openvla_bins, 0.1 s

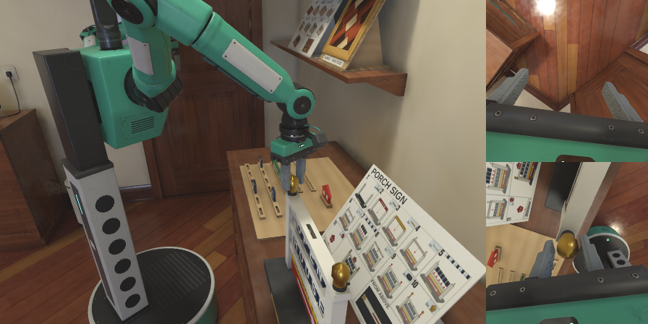R 125 50 803, 5 89 44, -79 31 -53, 38. L -363 -488 1638, 5 90 44, -67 -30 68, 110. Base. Camera 705, -5 -89 -44

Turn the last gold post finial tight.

128 129 128 126 90 109 88 128 128 128 128 128 128 255 128 128 128
